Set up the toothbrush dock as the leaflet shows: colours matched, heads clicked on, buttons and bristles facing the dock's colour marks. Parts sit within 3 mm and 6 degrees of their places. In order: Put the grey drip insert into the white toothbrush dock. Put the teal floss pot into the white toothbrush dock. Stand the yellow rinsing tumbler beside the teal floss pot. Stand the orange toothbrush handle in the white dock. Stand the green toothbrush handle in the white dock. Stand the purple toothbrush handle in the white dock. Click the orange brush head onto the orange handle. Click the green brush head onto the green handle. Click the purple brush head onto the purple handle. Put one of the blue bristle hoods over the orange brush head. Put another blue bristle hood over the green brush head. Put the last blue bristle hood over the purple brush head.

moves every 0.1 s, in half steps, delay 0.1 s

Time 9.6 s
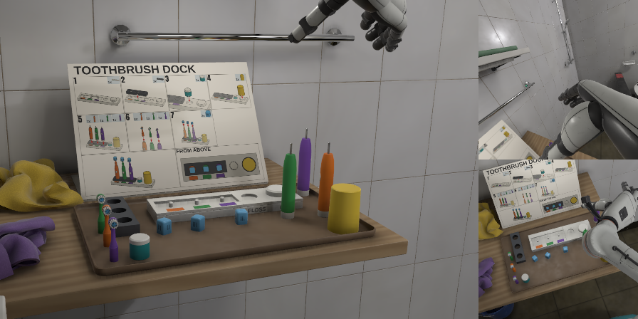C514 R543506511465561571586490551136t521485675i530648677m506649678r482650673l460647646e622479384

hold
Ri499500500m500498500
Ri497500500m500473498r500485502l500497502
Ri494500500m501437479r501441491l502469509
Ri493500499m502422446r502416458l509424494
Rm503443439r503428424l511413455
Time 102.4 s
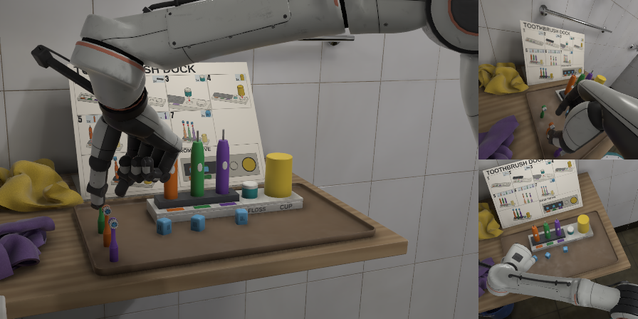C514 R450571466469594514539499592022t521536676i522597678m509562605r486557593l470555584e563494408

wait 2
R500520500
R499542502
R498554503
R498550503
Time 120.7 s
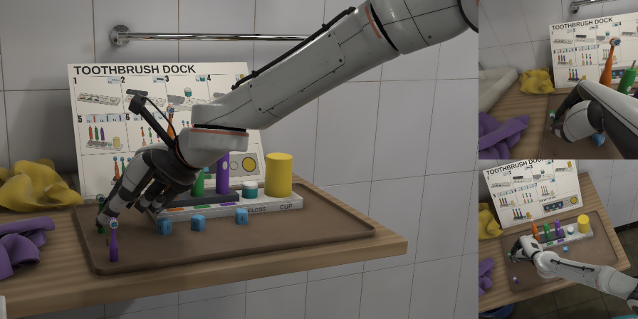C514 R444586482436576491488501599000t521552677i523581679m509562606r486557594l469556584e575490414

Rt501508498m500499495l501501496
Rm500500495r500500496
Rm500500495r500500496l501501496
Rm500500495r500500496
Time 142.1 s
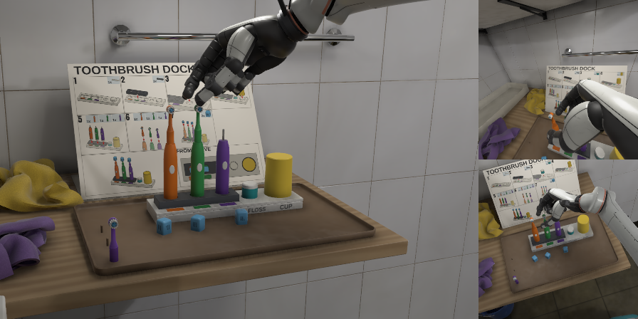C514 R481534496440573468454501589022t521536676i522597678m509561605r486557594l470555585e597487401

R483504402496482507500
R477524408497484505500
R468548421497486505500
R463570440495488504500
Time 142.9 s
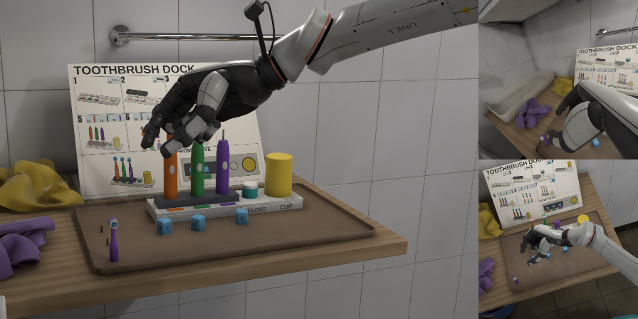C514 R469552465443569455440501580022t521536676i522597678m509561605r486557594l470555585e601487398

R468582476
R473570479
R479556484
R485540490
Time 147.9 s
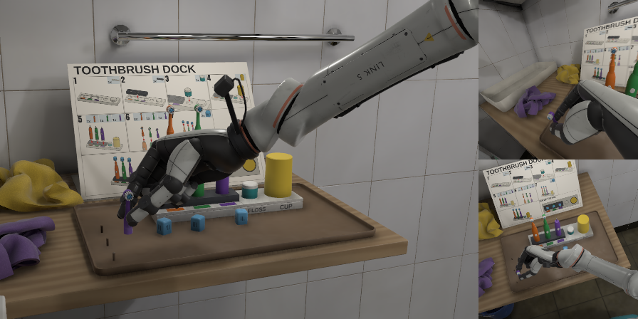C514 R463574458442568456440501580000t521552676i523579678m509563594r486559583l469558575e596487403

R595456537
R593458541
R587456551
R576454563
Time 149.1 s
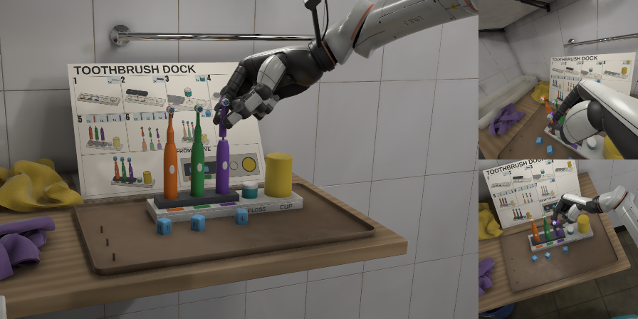C514 R495544507442568455440502580000t521552676i523579678m509563593r485560583l469558575e591488417

R501492546
R501506527
R501508510
hold
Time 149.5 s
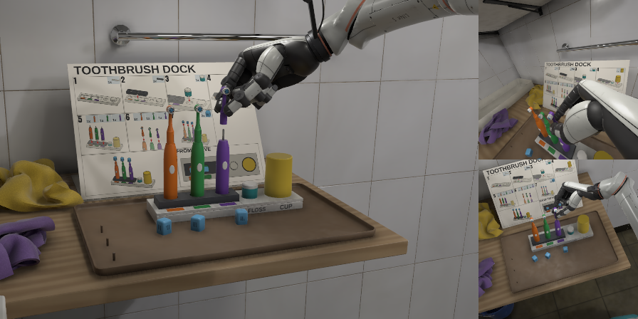C514 R495543516442568455440502580000t521552676i523579678m509563593r485560583l469558575e589490423

hold
hold
hold
R501500498498502499500
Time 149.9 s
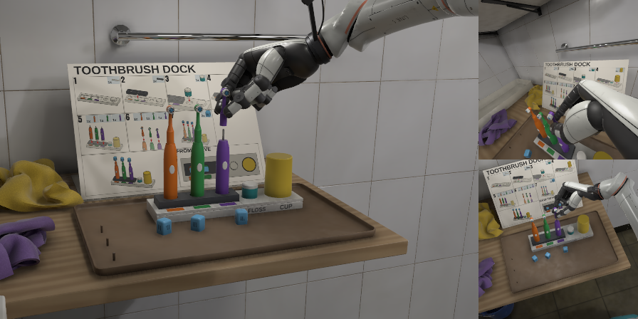C514 R495544517442568456441501580000t521552676i523579678m509563593r485560583l469558575e589490423

R501504498497506498500
R501506498497506498500
R501506498498504499500
hold
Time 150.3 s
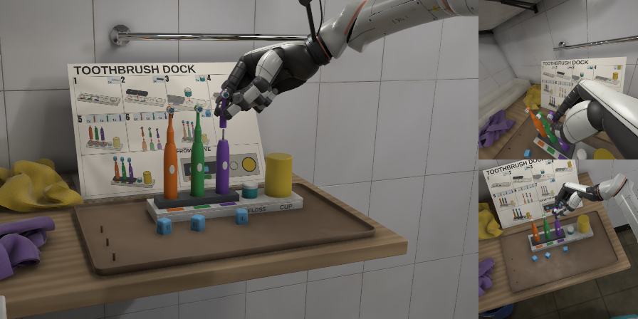C514 R495545517441568456443504582000t521552676i523579678m509563593r485560583l469558575e589489422

R501502498
R503502499
R503504499
hold
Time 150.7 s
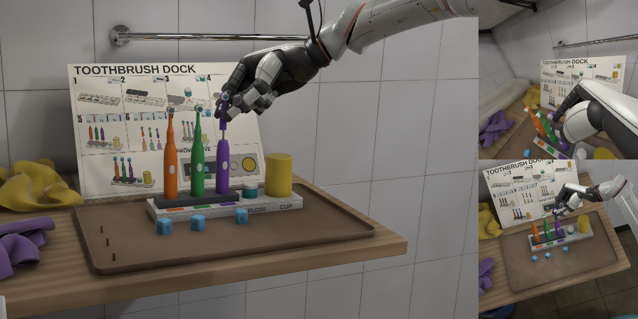C514 R495546517441568456444504583000t521552676i523579678m509563593r485560583l469558575e589489422

R500502500t502506499
R500502500
R501502498
R501502498
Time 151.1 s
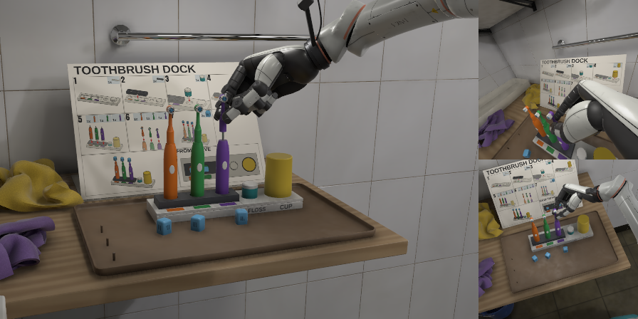C514 R495547517441568456444504583000t522552677i523579678m509563593r485560583l469558575e589490422

R501502498
R501502498
hold
Rt499506498
hold
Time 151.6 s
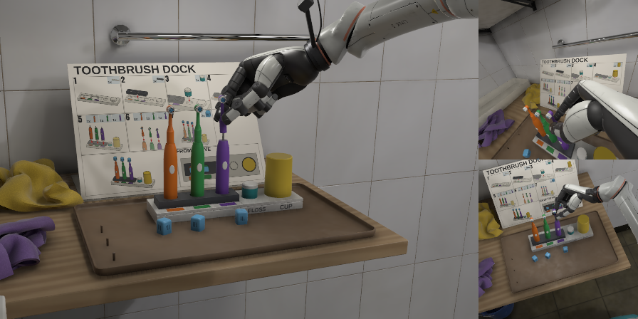C514 R495547517441568456444504583000t523552677i523579678m509563593r485560583l469558575e589489422

hold
R500506500500492500500t499510497i501491498
R499512502500484500500t500515495i502486495m500500499l501500499
R501516503498482499500m500501497r500501498l500501498
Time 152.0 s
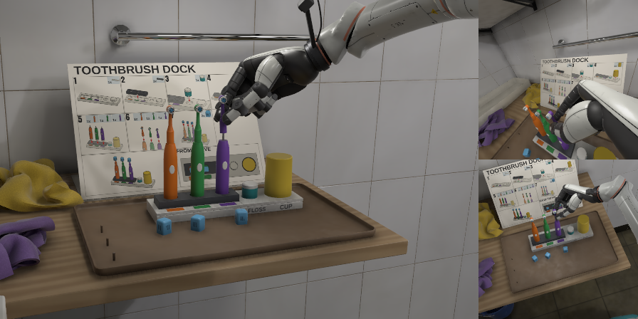C514 R495548517443568454441504580000t522553677i523579678m509563593r485560583l469558575e588490426

R499520502498482499500t500515495r500501497
R497516501500482500500m500501497l500501498
R497520501500482500500r500501498
R497524501500482500500
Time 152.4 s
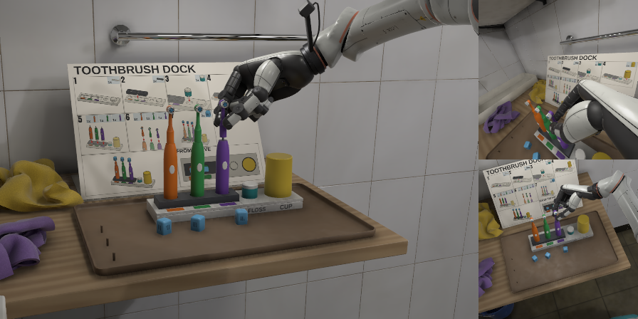C514 R495550517449568447430504572000t523553677i523579678m510564590r486560580l469559573e586493433

R497526501498482499500
R500526500
hold
hold
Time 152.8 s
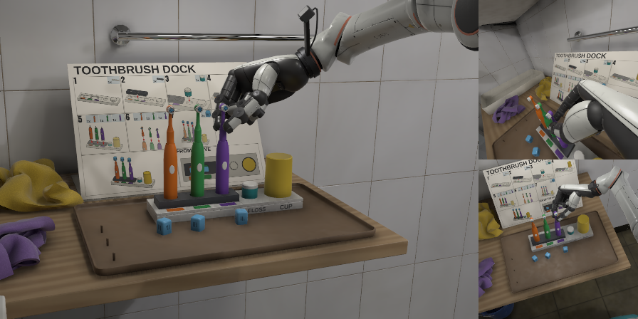C514 R495552517454567442424504565000t524552677i523578678m510564589r486561579l469559572e585495438

R499514497
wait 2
R499510497501502498500
R501504496501506498500
R502498494501512498500
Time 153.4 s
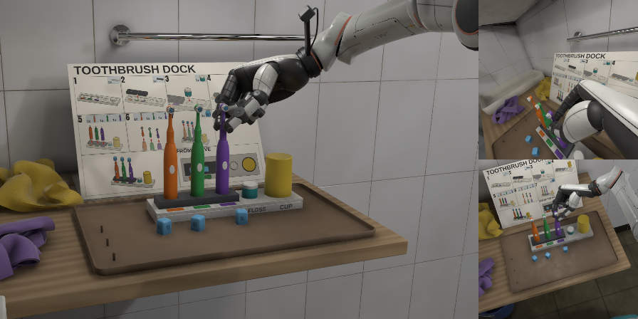C514 R494551517453567443425504566000t524552677i523578678m510564589r486561579l469559572e585495438

R503496495501516498500
R502496497501512498500
hold
Rt502515495i502486495
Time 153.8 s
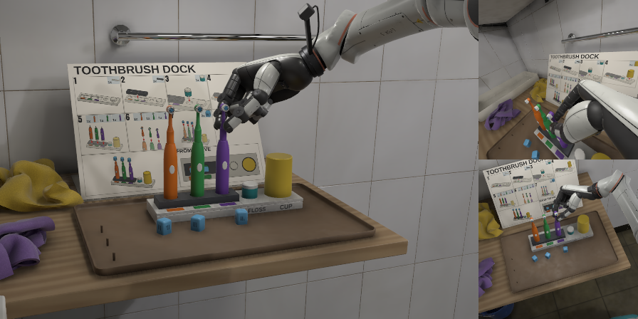C514 R495551517449568447431504572000t522553676i523578678m510564589r486561579l469559572e586493432

hold
hold
R502498497500506500500
R503498495500510500500
R502498497500508500500
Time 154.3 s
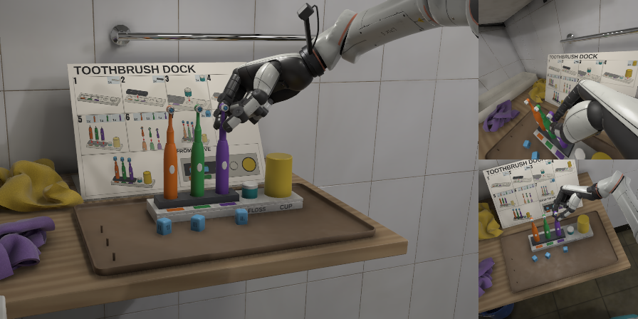C514 R495551517448568449433505574000t522553676i523579678m510564589r486561579l469559572e587492431

hold
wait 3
R501502498
R501508498
R501512498t503514495
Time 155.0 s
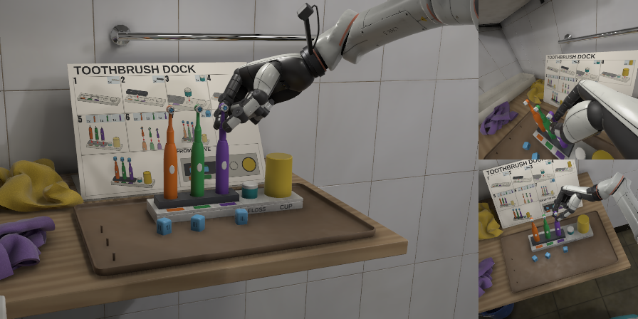C514 R494551517447568450435505576000t522553676i523579678m510564589r486561579l469559572e587492429

R503514499
R504514498500504500500
R502512497501510498500
R503512495499512497500
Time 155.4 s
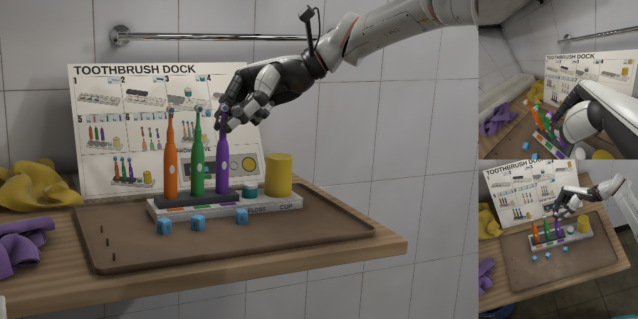C514 R495552517445567450436504576000t524552676i523578678m510564589r486561579l469559572e587491429

R502512494499510497500
hold
R501512498501502498500
hold
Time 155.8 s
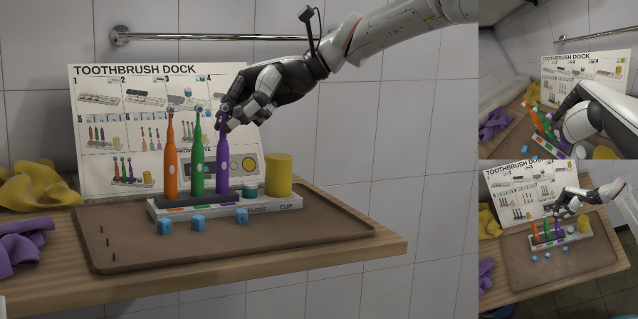C514 R495551517442568454441504581000t524552676i523578678m510564589r486561579l469559572e589490425

hold
hold
R499506497
R499502497
R499498497
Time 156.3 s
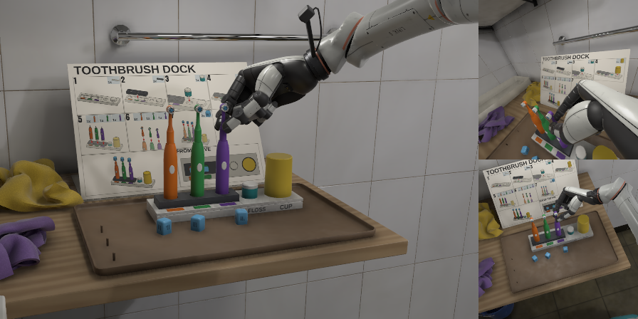C514 R495551517442568455441504581000t524552676i523578678m510564589r486561579l469559572e589490425

R501496498
R500496500498498499500
hold
R503496499500498500500
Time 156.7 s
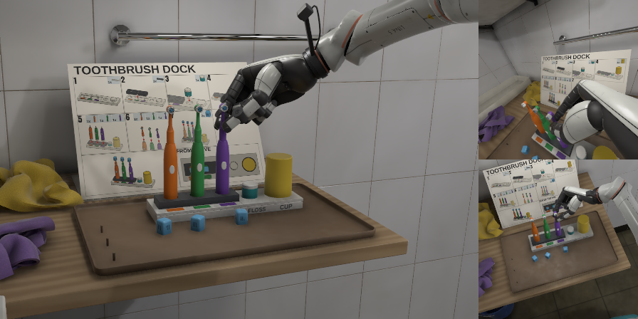C514 R495551517443568454441505580000t523552676i523578678m510564589r486561579l469559572e588490425

hold
hold
hold
hold
R500500500500494500500
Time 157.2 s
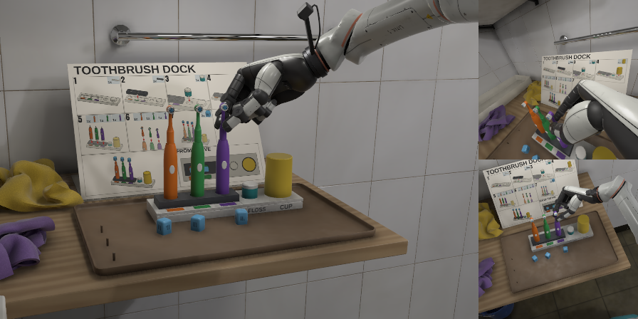C514 R495551517443568454440505580000t523552676i523578678m510564589r486561579l469559572e588490426

R500500500500490500500
R500502500500490500500
R500500500500492500500
hold
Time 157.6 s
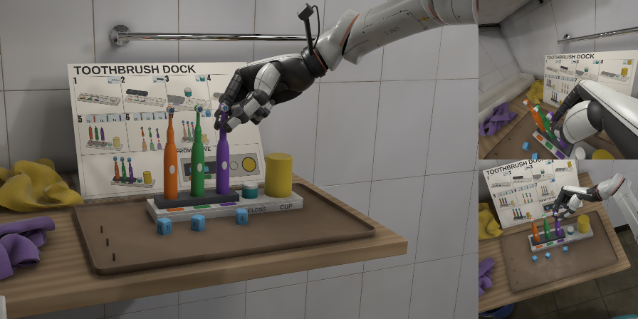C514 R495551517446568450435505576000t523552676i523578678m510564589r486561579l469559572e587491428

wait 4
Rt501508498i501493498
Rt499500500i500499500
Rt500499500i500501500
Rt500499500i500502500
Rt501499500i500502500
Rt500498500i499503500
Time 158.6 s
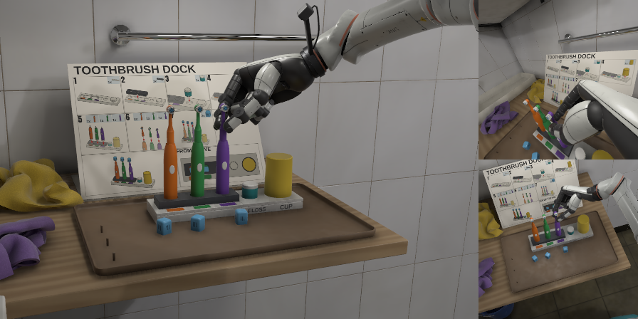C514 R495551517447568450435505575001t523550677i523579678m510564589r486561579l469559572e587492430

Rt499491500i498511500m500498504r500500504l501498504
Rt498485500i498517500m500499505r500499506l500498504
Rt499488500i499514500m499498511r500495507l501497508
R501498498t499494500m499500507r500497508l500499505
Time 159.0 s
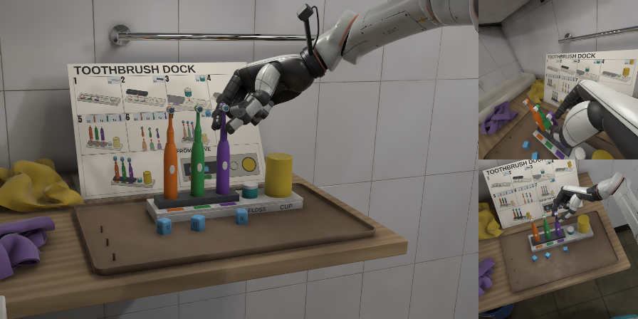C514 R495551517447568449434505575013t522542677i522590678m510563593r486560583l469558575e587492430

Rr500500505l501500505
Rm500500503r500501505l501500502
Rm500500503r500500503l501500502
Rm500500503l500500502
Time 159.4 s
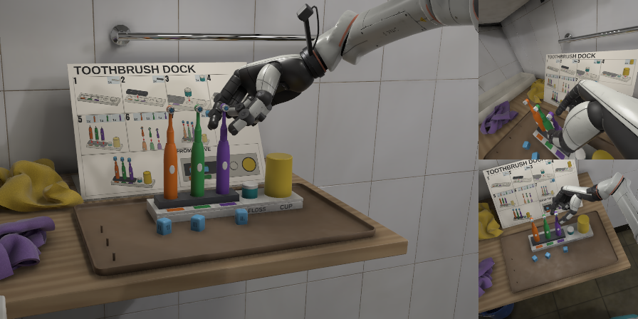C514 R495551517447568449434505575023t522536677i522598678m509562600r486558591l469557582e587492430

R501484498m500500503r500499502l500500502
R501460498m500500503
R502442494503510499500m500500503r500500501l501499501
R503434485504524498500
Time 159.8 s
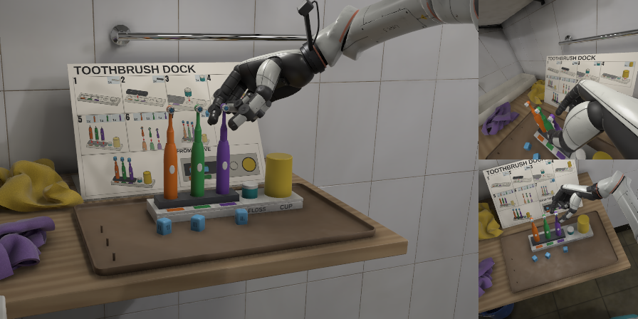C514 R494548517447568449435505575022t521536677i522598678m509561604r486557594l469556584e587491429

R499438473505532496500
R496454463504534493500
R492470454504536493500
R492482451504536493500
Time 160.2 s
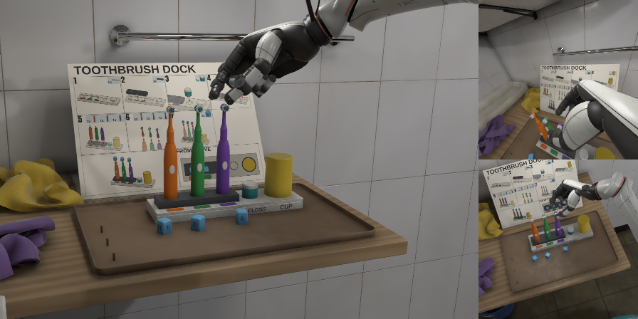C514 R493535512439572466456505589022t521536677i522598678m509561605r486557594l470555584e594487408

R493490452504534493500
R493498457502532494500
R493500460502530494500
R492504461502528494500
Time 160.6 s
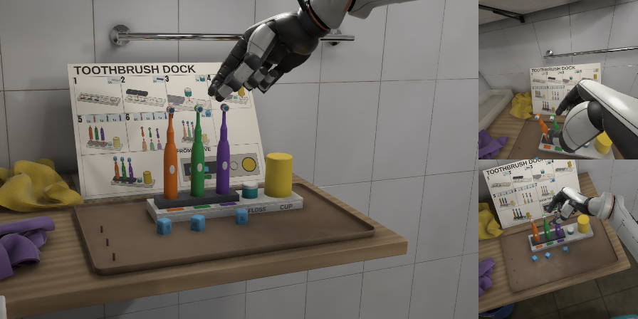C514 R491534503436575484480503598022t521536677i522598678m509561605r486557594l470555584e603488394

R493504464502526494500
R492508466502526494500
R492512466500528493500
R492516466499530494500
